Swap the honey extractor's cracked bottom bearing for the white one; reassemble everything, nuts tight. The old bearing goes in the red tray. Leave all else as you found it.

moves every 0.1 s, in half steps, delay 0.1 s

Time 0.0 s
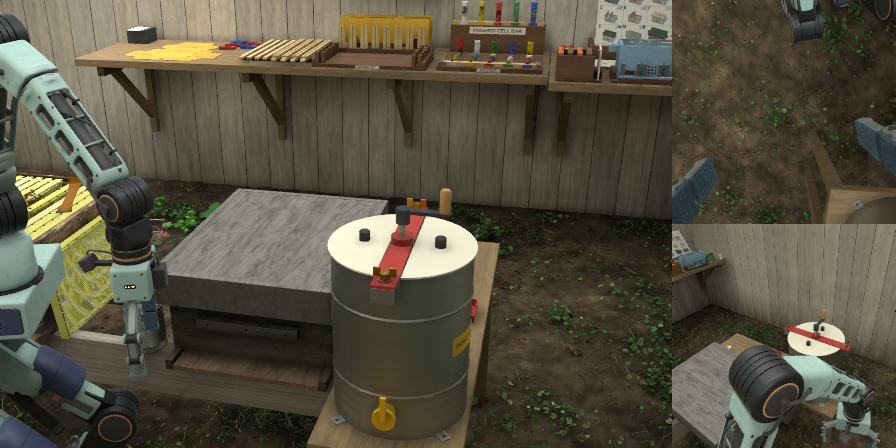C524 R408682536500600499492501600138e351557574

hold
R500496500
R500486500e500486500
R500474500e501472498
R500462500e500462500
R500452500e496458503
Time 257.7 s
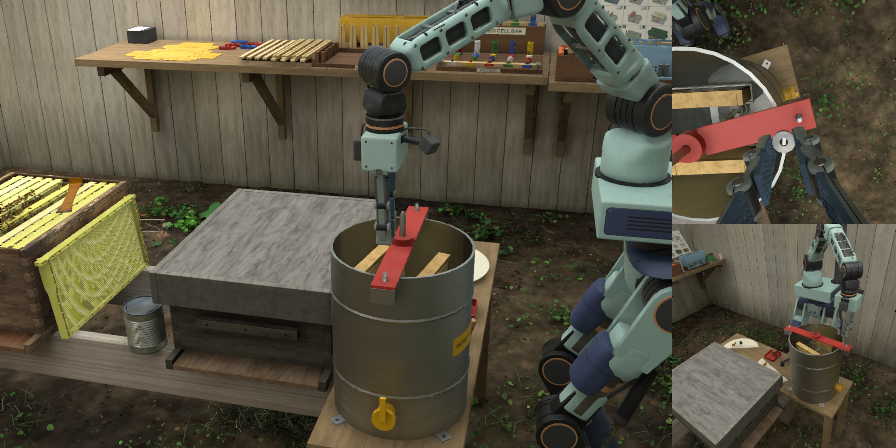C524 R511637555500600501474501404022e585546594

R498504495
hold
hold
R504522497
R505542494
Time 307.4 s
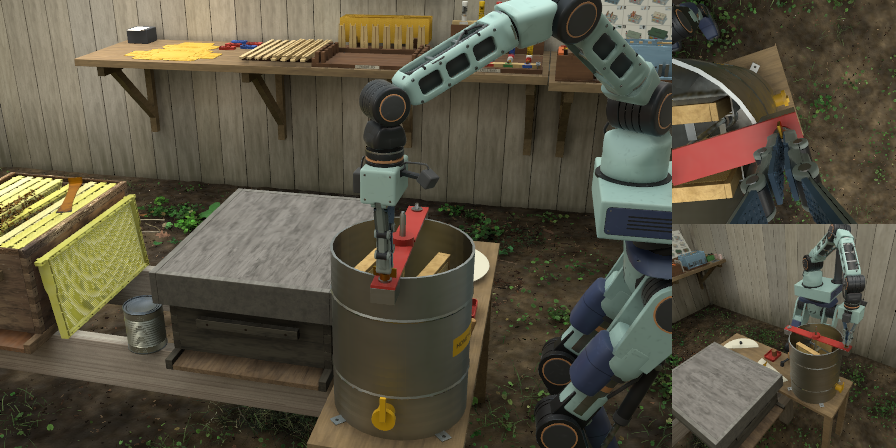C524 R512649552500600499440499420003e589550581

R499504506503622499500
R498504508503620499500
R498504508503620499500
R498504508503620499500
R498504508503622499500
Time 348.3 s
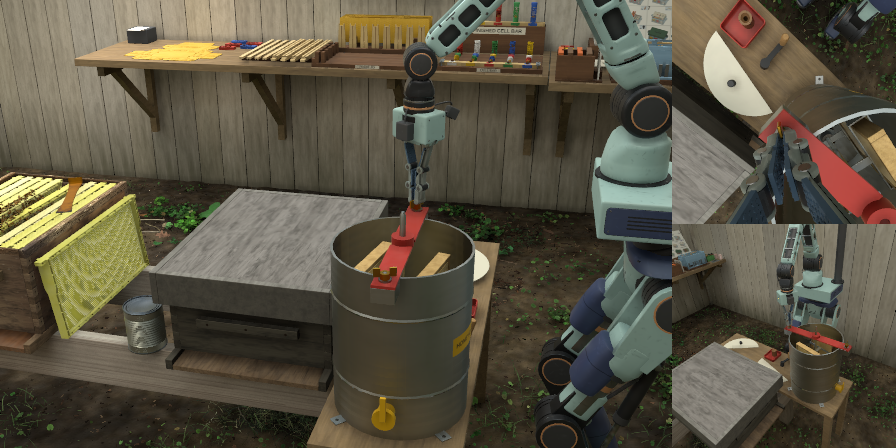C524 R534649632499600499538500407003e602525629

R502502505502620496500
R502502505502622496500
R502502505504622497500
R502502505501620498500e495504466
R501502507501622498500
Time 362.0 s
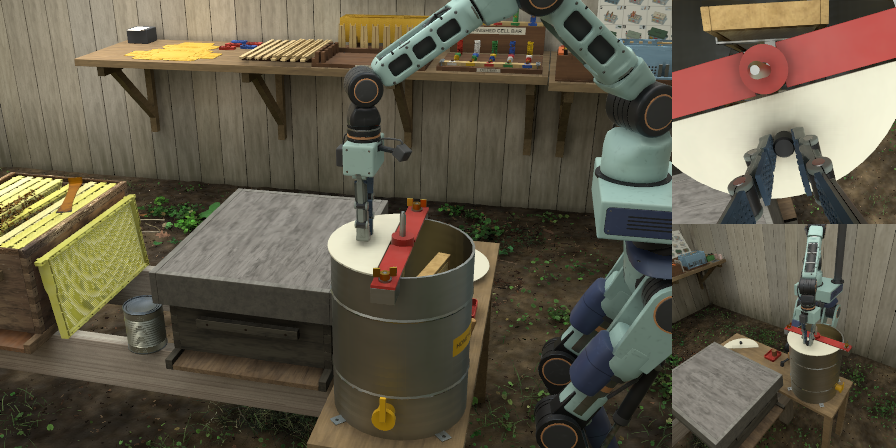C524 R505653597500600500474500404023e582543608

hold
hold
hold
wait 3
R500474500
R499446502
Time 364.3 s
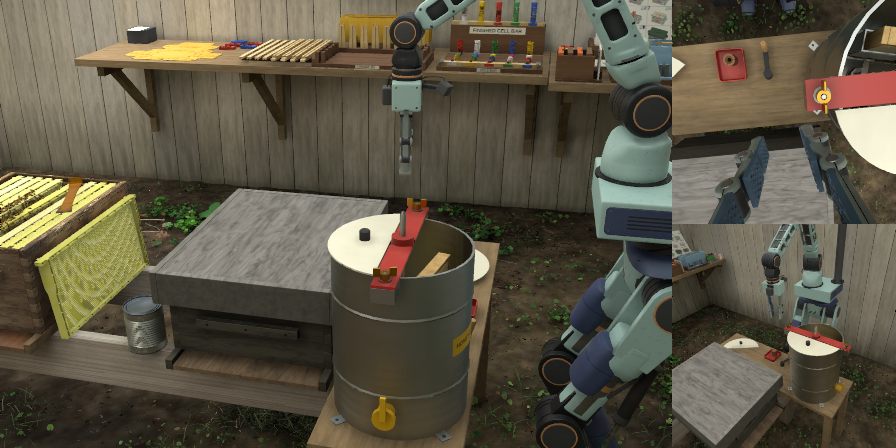C524 R532638653500600500493500400038e604524632

R543546587500490500500
R542554585503490499500
R540560579503488499500
R539564576500488500500
R539566576500490500500
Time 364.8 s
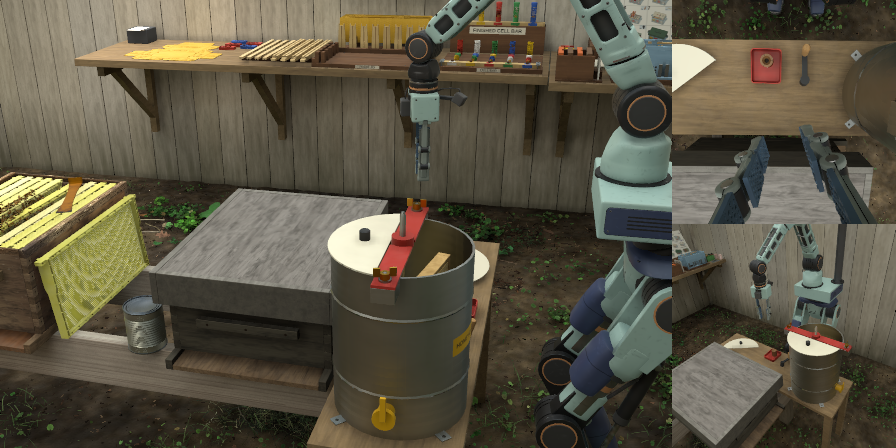C524 R543653676500600500504500400038e599528643

R540570575500490500500
R539570574502488501500
R536568575502488501500
R536566575502490501500
R538568576500490500500
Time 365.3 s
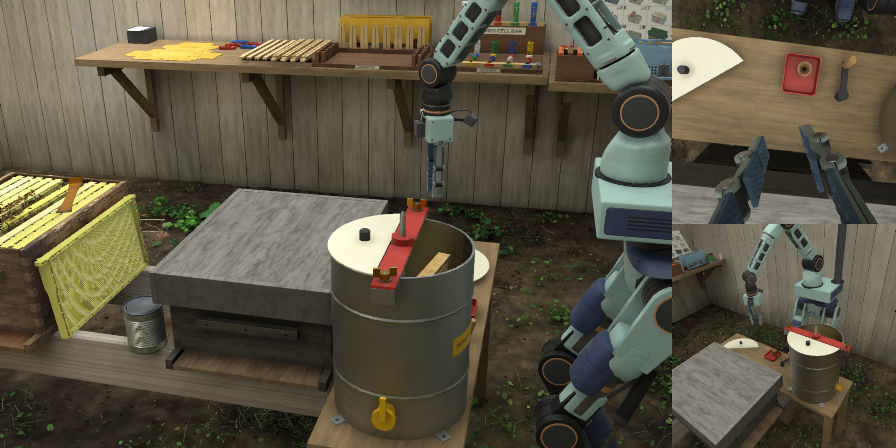C524 R553671697500600500514500401038e594537659

R539570574500488500500
R538568576502488501500
R536568575502490501500
R539568574502490501500
R537568573501490503500
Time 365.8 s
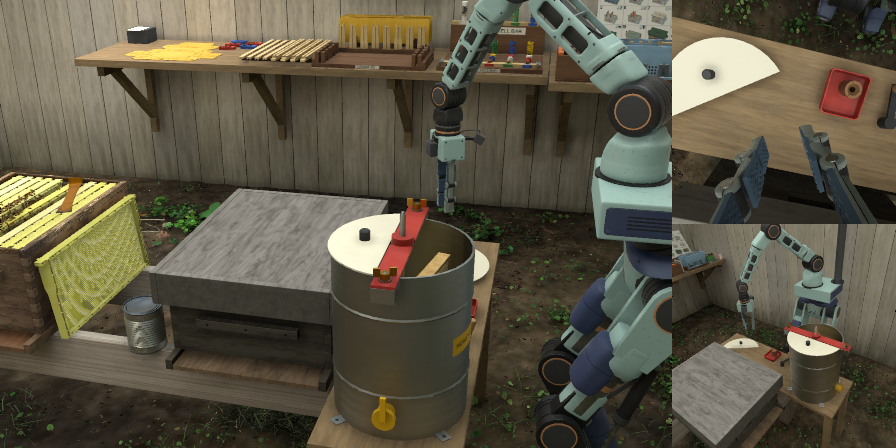C524 R563690718501600500524499403038e593551679

R539568574501490503500
R538570576502490501500
R538570576502492501500e514570556
R538568576500494500500
R537566573
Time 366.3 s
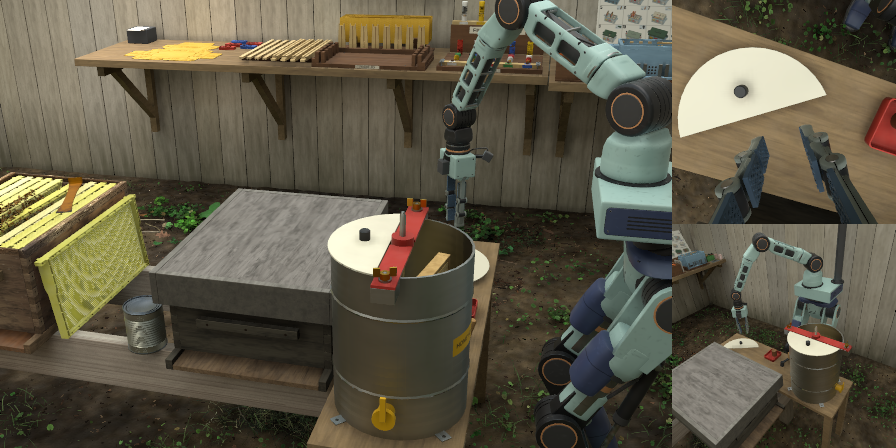C524 R573709738500600499533499406038e598570697

R533562567502498501500
R525548551
R518532536
R508516520
R502504505
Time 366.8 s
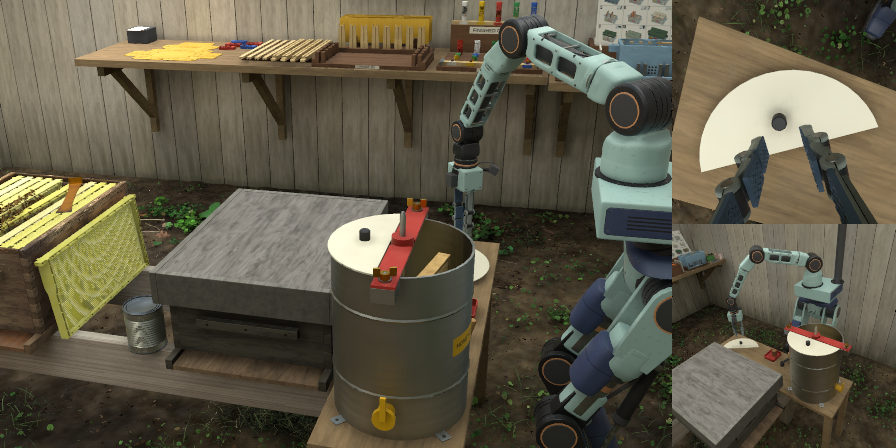C524 R580723753500600499534499406038e603584705

hold
hold
R497524501
R496550500
R496566498
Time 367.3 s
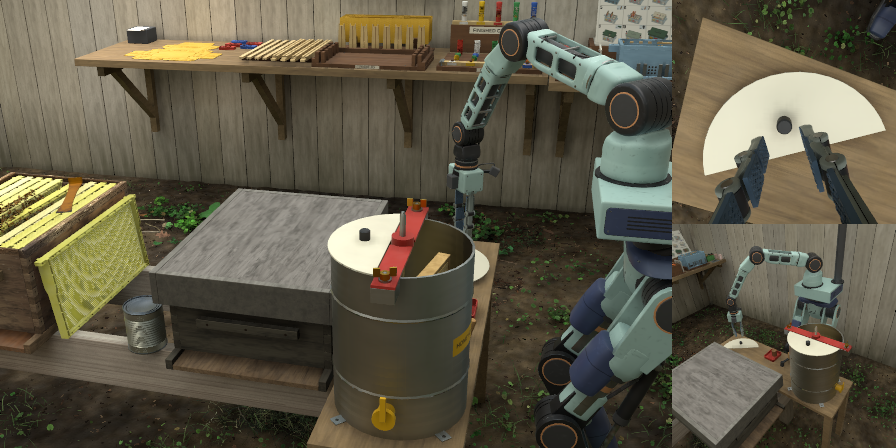C524 R580726753500600500534500406038e602589705

R498566499
R500554500
R499534502
R500516500
hold
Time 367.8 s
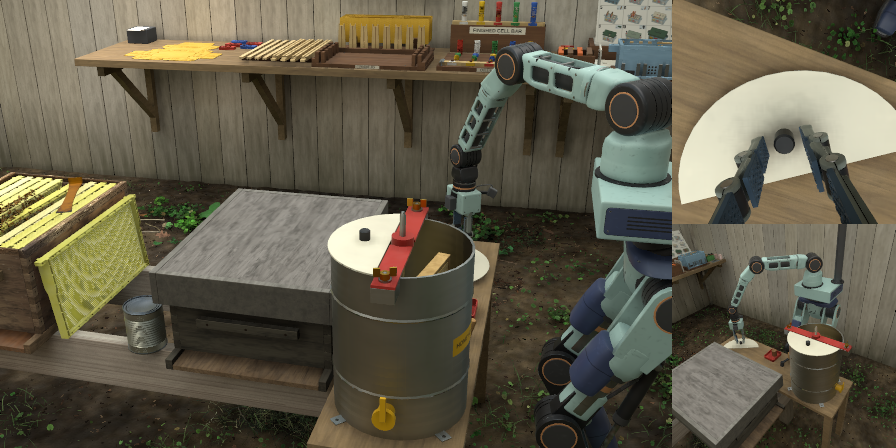C524 R579740753500600500534499406038e602600707

hold
hold
R500500500500500500462
hold
hold
hold
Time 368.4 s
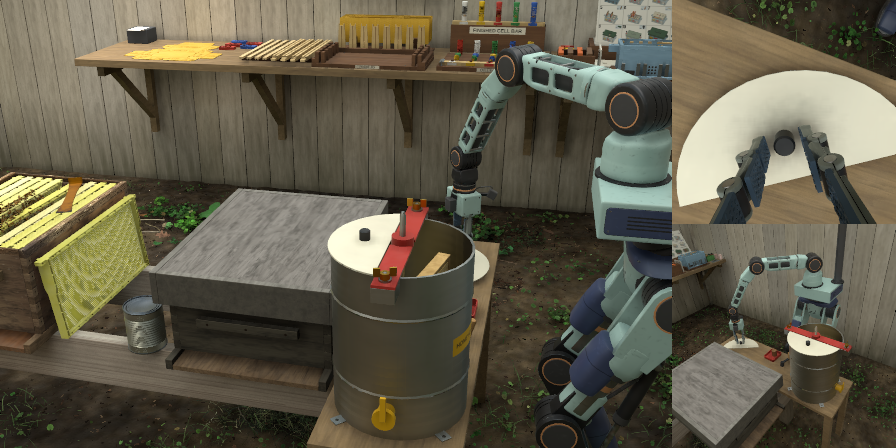C524 R579740753500600500534500406025e602600707

hold
hold
hold
hold
hold
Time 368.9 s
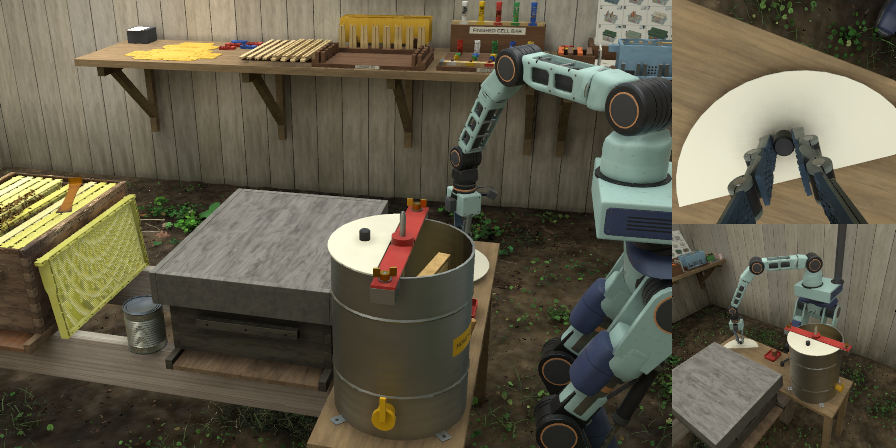C524 R580740753500600500534500406021e602600707

hold
R500476500
R499448497
R497420489
R493406474500502500500
R490402459500504500500
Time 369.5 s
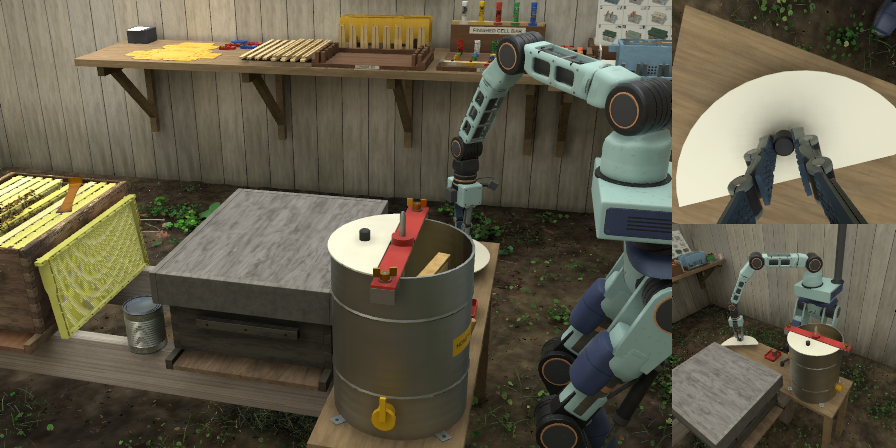C524 R579728751500600500534500406021e602584704

R485408445498506499500
R483414437498508499500
R483418433498508499500
R484420431498506499500e484420440
R484420431498506499500e486424435
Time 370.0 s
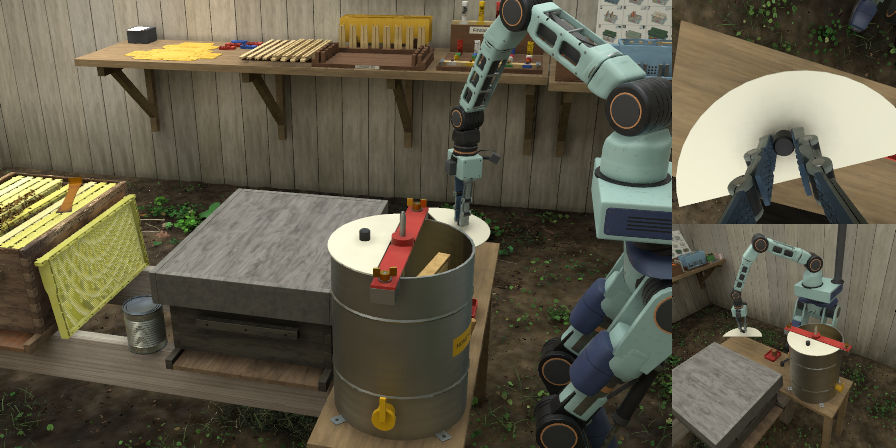C524 R576704735499600501528501404021e599559690

R482418430499508497500e494426432
R482418430499508497500e502428431
R484418431498508499500e507432429
R484420431498508499500
R482420430498506499500
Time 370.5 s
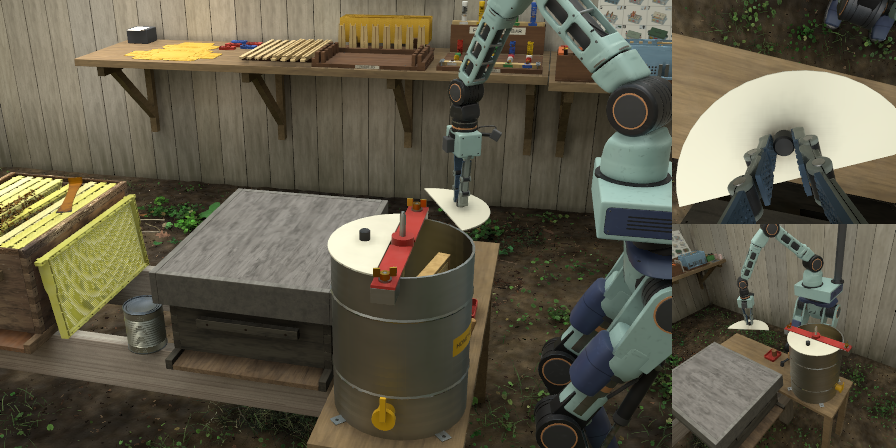C524 R571682716500600501521501402021e600539671

R483420433498506499500
R482418430498508499500
R482420430498508499500
R481420432498506499500
R483420433500506500500
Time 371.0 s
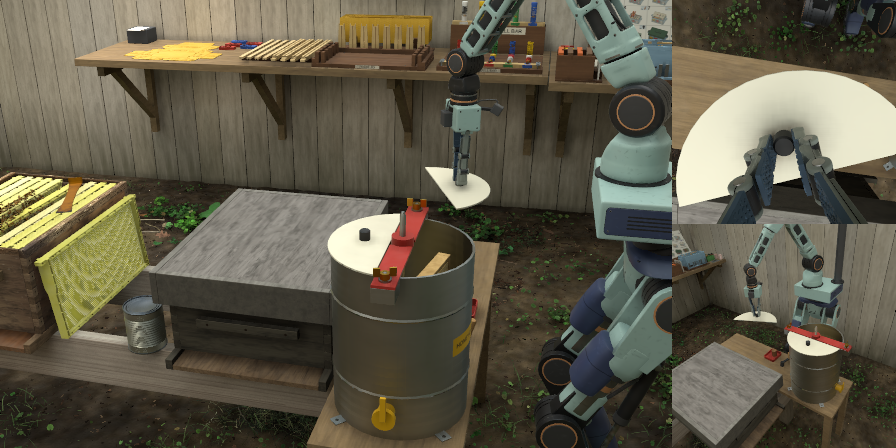C524 R566657695500600500514500401021e609525651

R483422428500508500500
R482424426498508499500
R479430422498508499500
R478438417498508499500
R477448409498510499500
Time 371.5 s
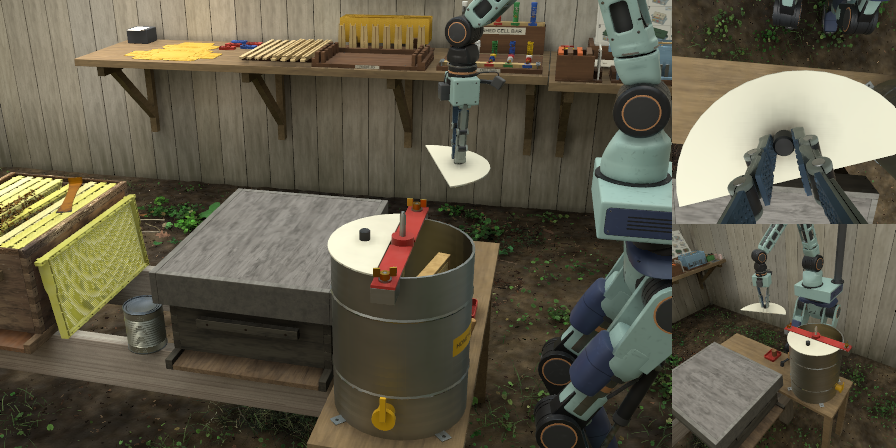C524 R562639676500600500507500400021e623517637

R476456407500510500500
R474466401500510500500
R475474400498510499500
R476480398498512499500
R474482397498512499500
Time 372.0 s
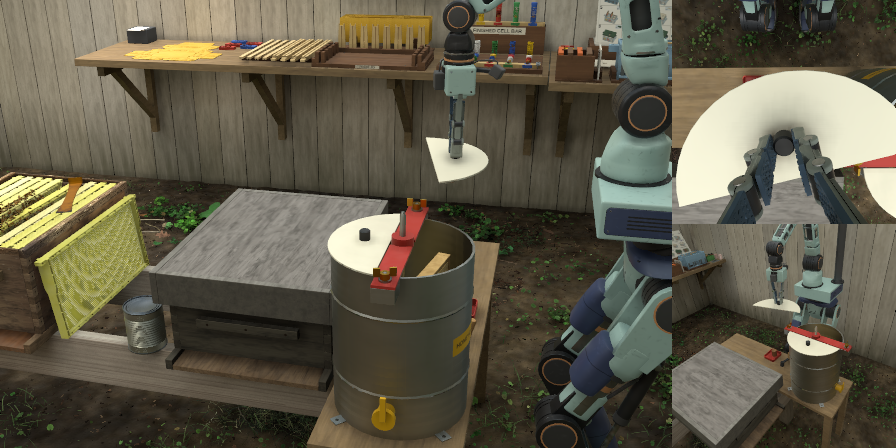C524 R555629649500600501497501400021e629515630

R474484397497510501500
R474486397497510501500
R475488395499512502500
R474492397500512500500
R475496395498510499500
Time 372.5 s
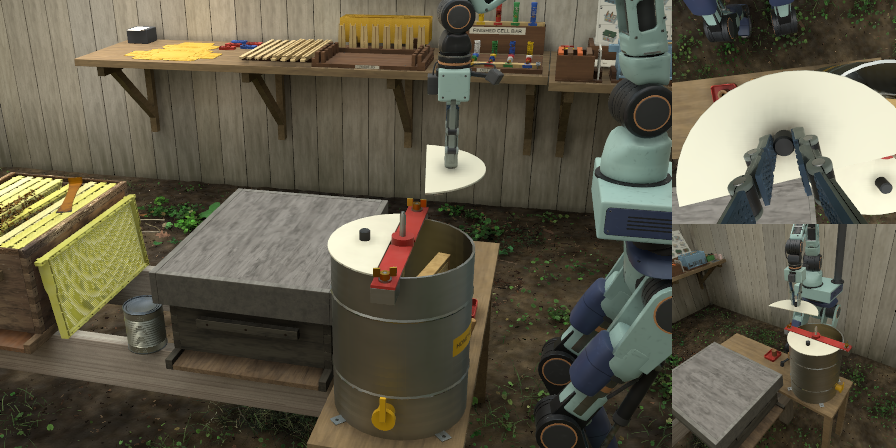C524 R549625621500600501486501401021e625516626

R473500394497510501500
R474508397499512502500
R477520400499510502500
R480546420497508501500
R485566445497506501500
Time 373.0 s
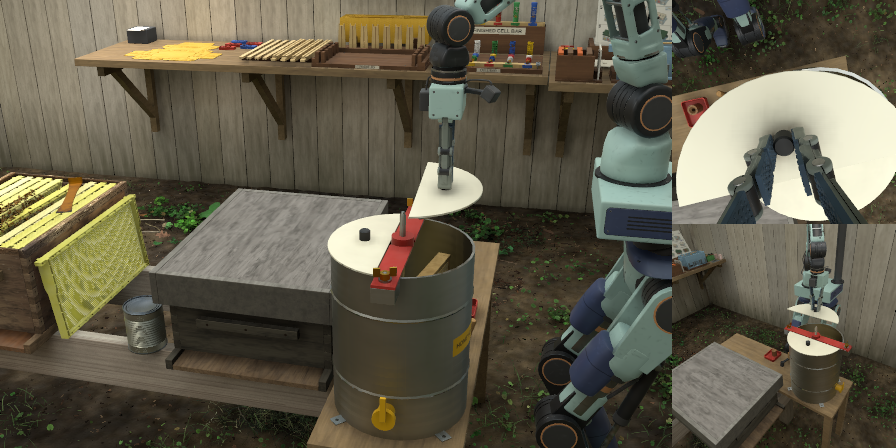C524 R542630591500600501476501403021e614520619

R494564472
R499548488
R501524498
hold
hold
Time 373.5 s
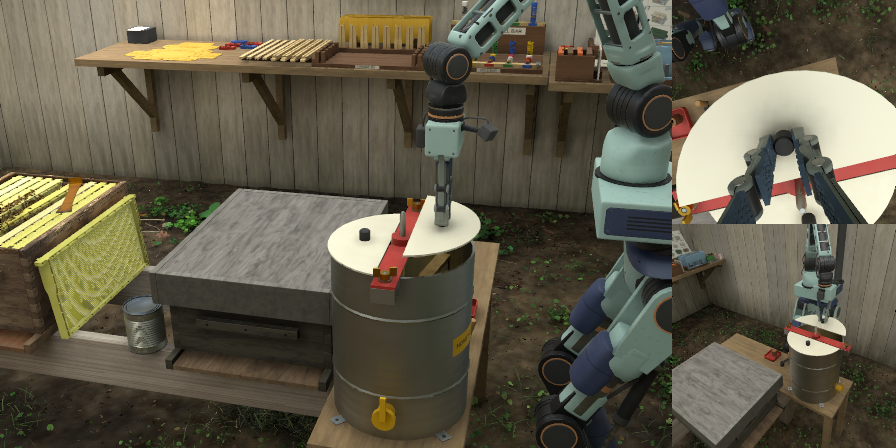C524 R541641587500600500474500403021e608523617

hold
R501508503501502498500
R501516503
R499526502
R500530500
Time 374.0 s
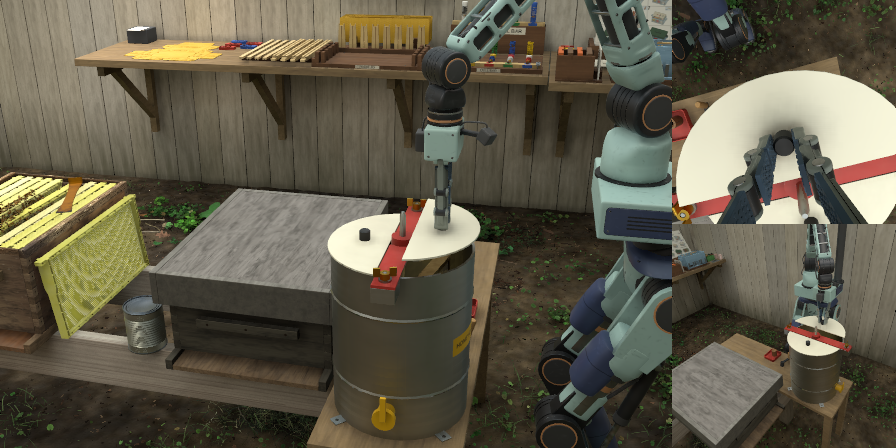C524 R541644587501600500474500404021e606524616

R500524500
R499518502
R497512501
R497510501
R500510500
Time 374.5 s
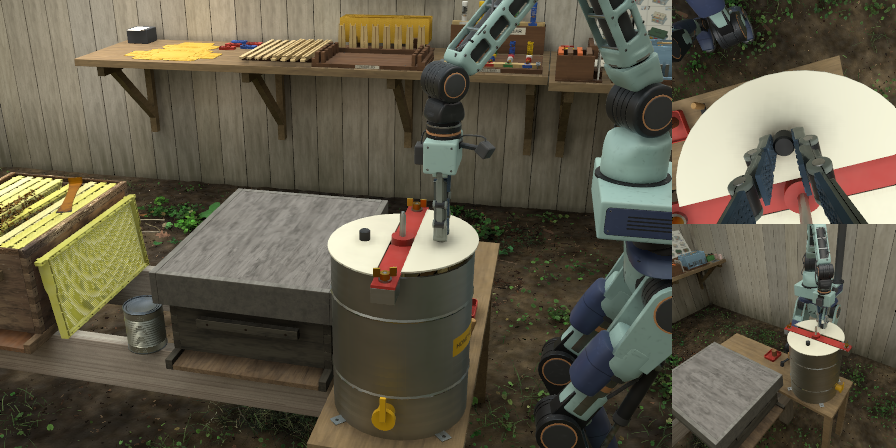C524 R541650588501600500474500404021e603525615

R500514500
R500514500
R500512500
hold
hold
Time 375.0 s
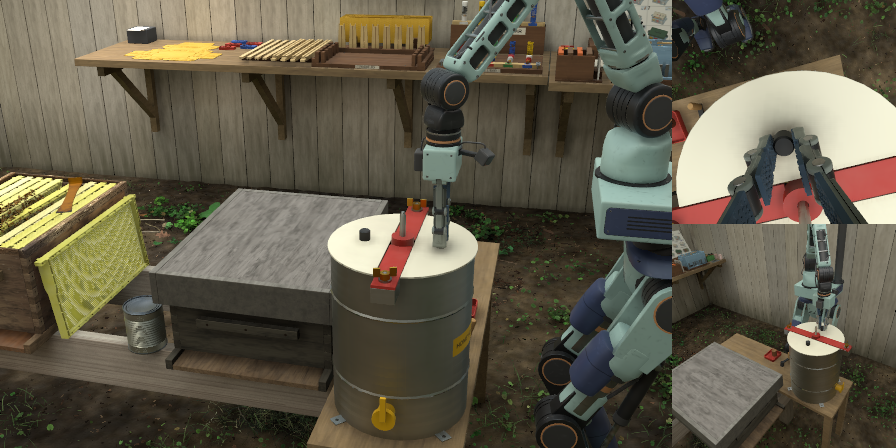C524 R541652588500600500474500404021e601526615

R500502500502500501500
hold
hold
R500500500500500500517
R500498500
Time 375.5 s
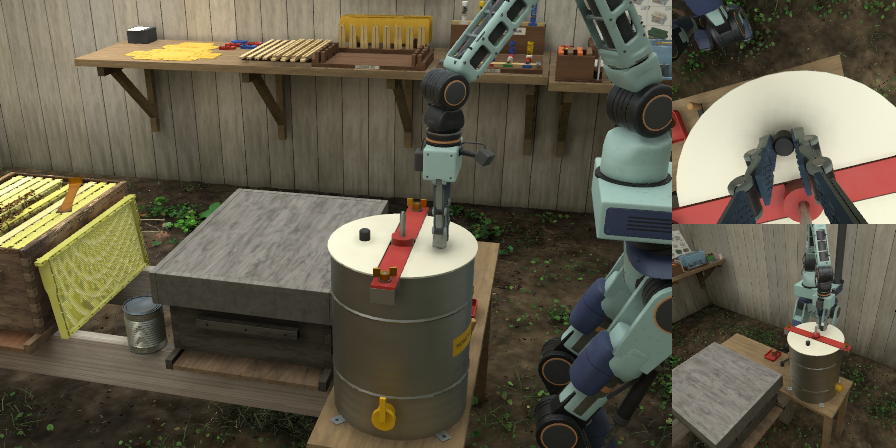C524 R541652588500600500474500404027e601526615

hold
R500498500
hold
hold
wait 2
R500474500
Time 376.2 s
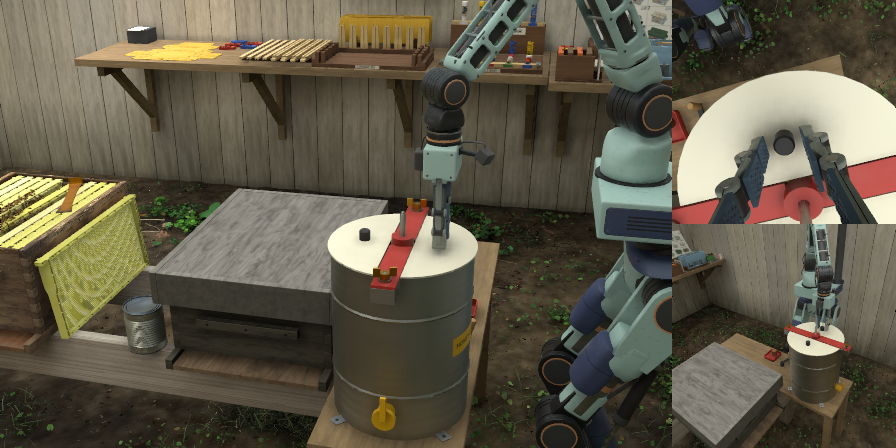C524 R541652588500600500474500404038e602526615

R500444500
R501416507502500501500
R502408514
R506422532
R510452550501500503500
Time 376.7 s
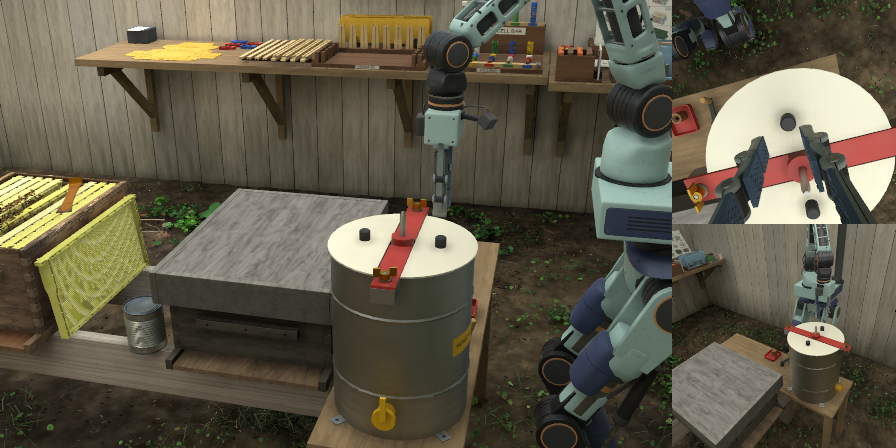C524 R541632591499600500474500404038e613520619

R515482575
R519502595501500503500
R520514605502500505500
R521516608504500506503
R521516608504500506500
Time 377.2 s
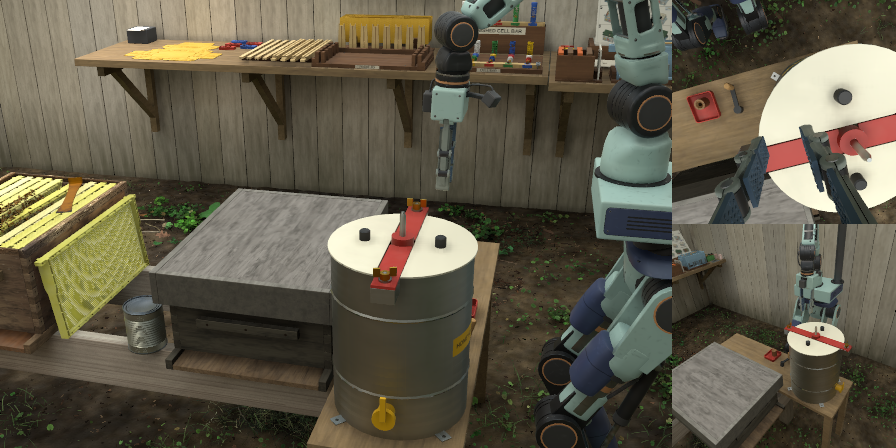C524 R546632616494600501474500404038e624516626

R521520608502500505500
R524526607502500505500
R522532606504500506500
R520548593504500505500
R516570578504500505500
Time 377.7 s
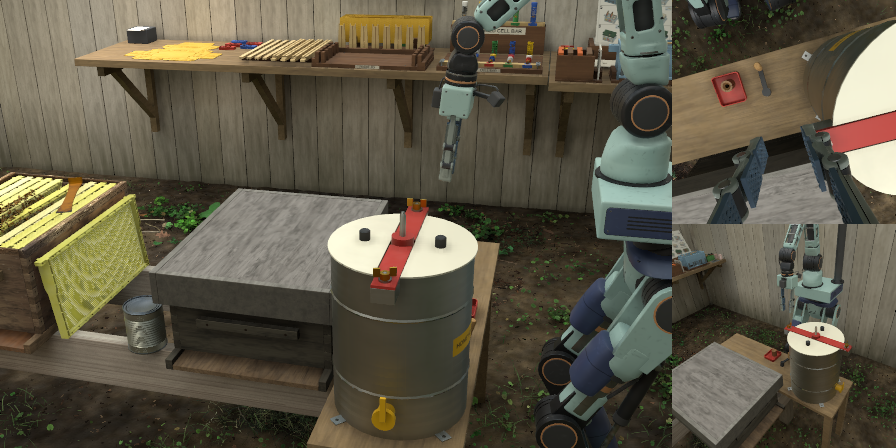C524 R552641645489599502474499403041e626516630

R511590553504500506500
R507602530504500506500
R503610513504500506500
R501612503503500508503
R501610498503500508500
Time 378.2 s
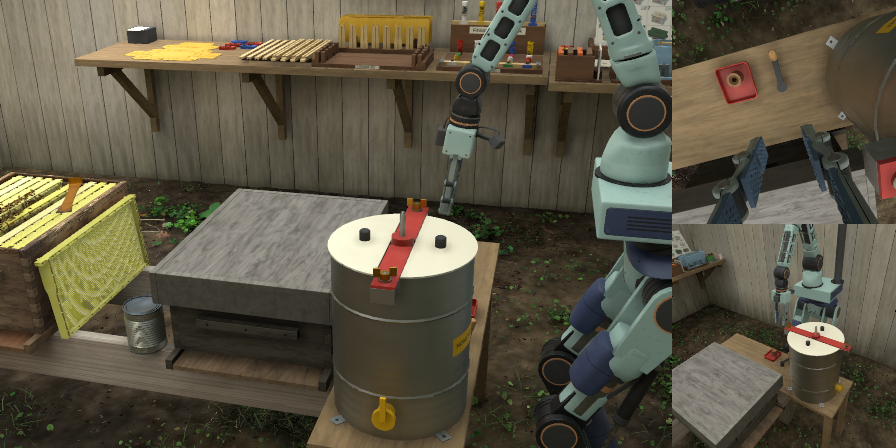C524 R553669653483598505474500403042e606524637

R502610496501500507500
R500610496501500507500
R499610497501500507500
R499610497502500505500
R499610497502500505500
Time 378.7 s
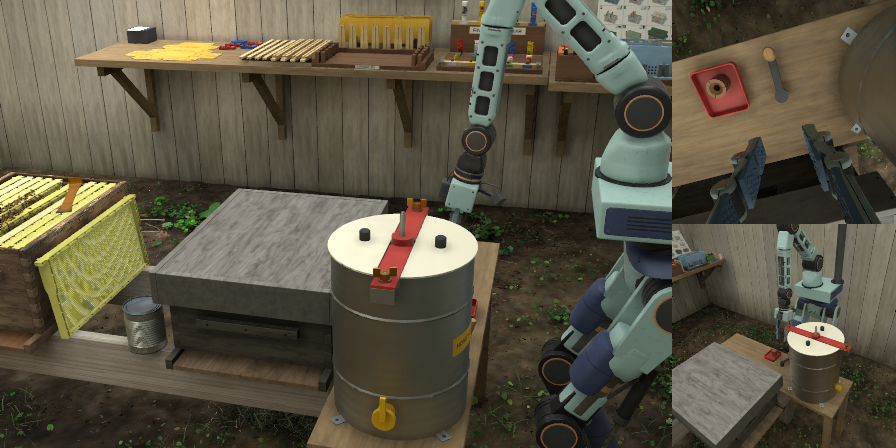C524 R553699653478597506474500403044e581544647

R499608497
R501602498501500503500
R501580498e460582525
R501552498e478556520
R500526500499500502500e490530511
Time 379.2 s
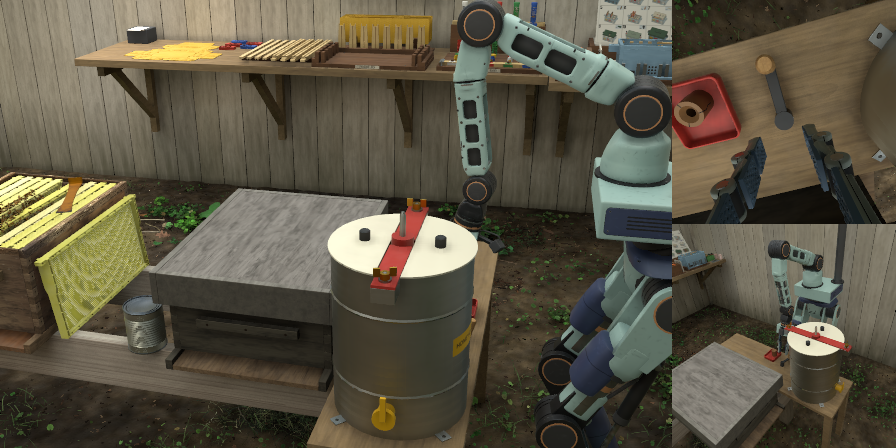C524 R553724653476597507474500403044e567568654

R500508500
hold
hold
R496518500
R490536502
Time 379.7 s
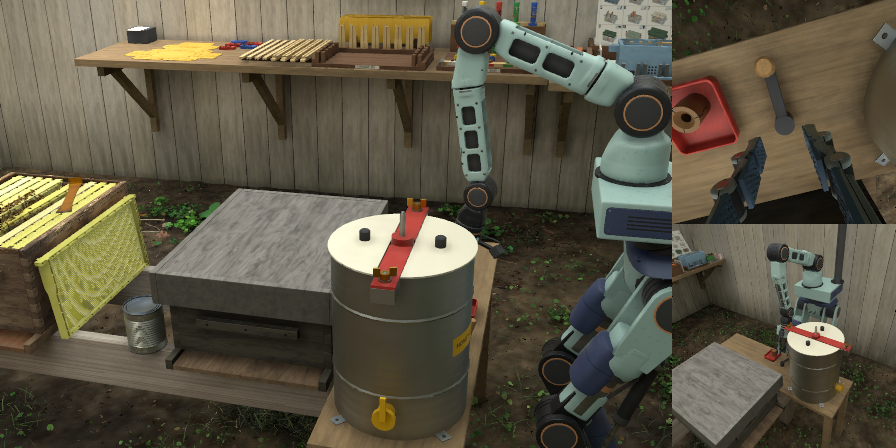C524 R553725653475597506474500403044e566571654

R485554503
R484562505
R485560503
R487548503
R492534503
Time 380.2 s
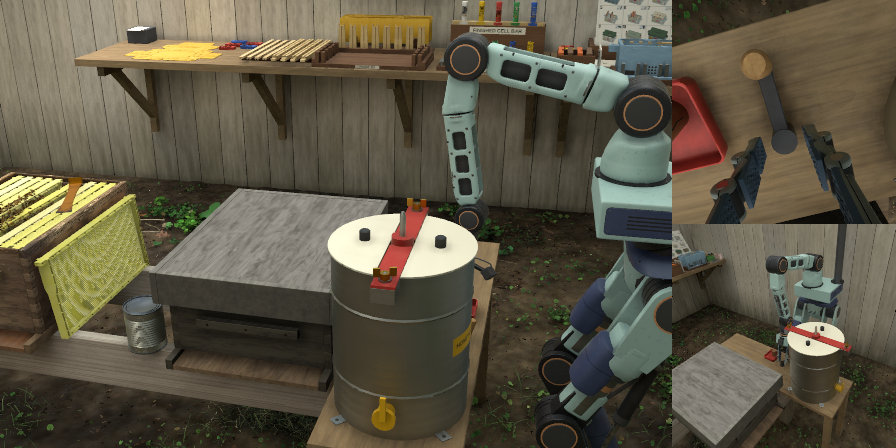C524 R549740654476597506475500403044e561586655

R495522502
R497512501
hold
hold
R500498500
hold
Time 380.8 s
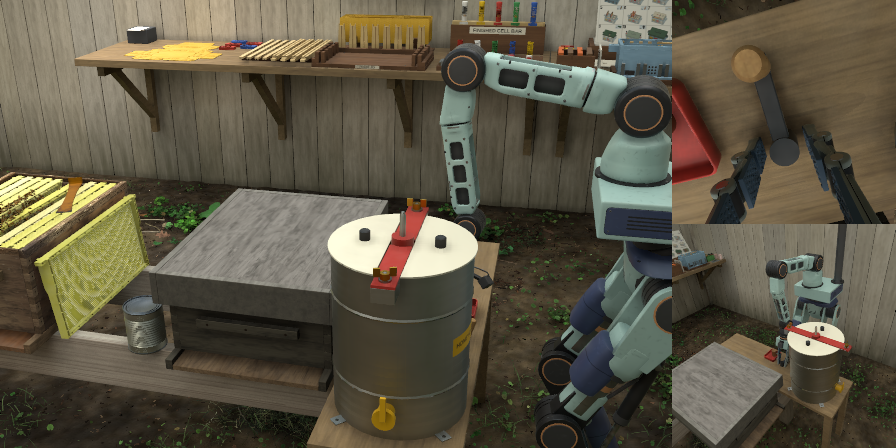C524 R548743654475597506475500403044e561589655

hold
R500500500500500500460
R500500500500500500460
R500500500500500500460
R500500500500500500464
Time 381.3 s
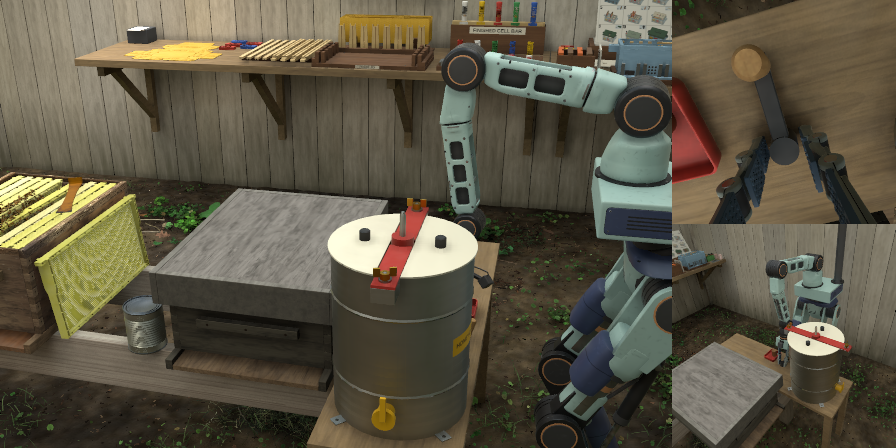C524 R548743654475597506475500403027e561589655

hold
hold
hold
hold
hold
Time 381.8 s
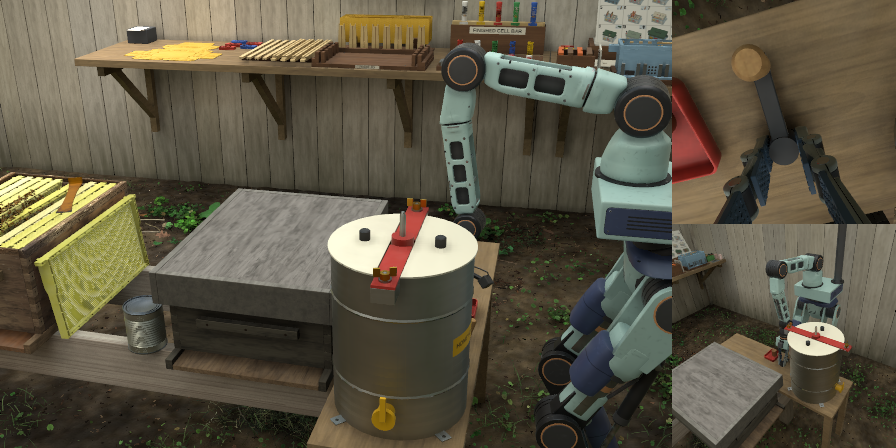C524 R548743654475597506475500403027e561589655

hold
R500476500
R500448500
R499420502
R500404500
R500396500
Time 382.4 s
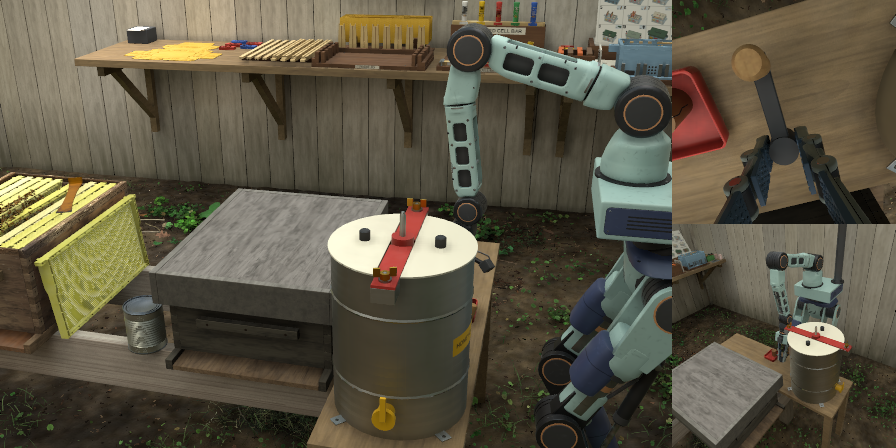C524 R548727654475597506474500403027e565573654

R498394499
R497392501
R499394502
R499394502
R499394502
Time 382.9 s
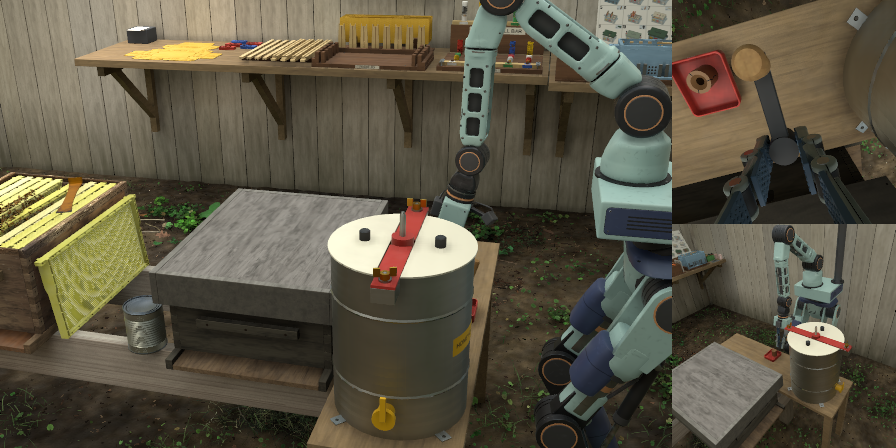C524 R548698654475597506474500403027e581544648

R497394501
R498392499501498498500
R497394501
R499394502
R499394502
